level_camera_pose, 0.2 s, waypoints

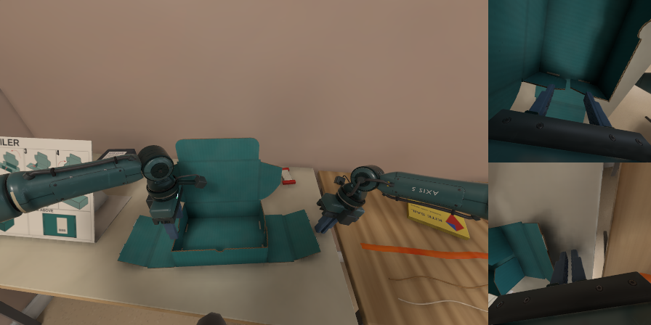R 235 503 362, -35 94 -3, 93 35 7, 8. L -187 445 334, 1 100 1, 7 0 -100, 57. Base. Camera 527, 0 58 82, 100 0 0
R559626341465594497593535507008 L453611333501600501507500400057 B500500500

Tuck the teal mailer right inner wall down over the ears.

R558626340464593497593536506012 L453613333500600500507500400057
